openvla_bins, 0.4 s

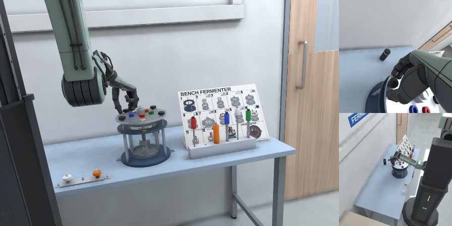R -208 -20 1048, 8 97 25, 69 -23 69, 42, tips 19 26 149, 31 86 150, 8 86 150, -13 48 79. Base. Camera 439, -8 -97 -24

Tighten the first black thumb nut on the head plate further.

128 128 128 124 69 114 91 127 122 129 129 131 128 128 131 129 128 128 130 128 128 128
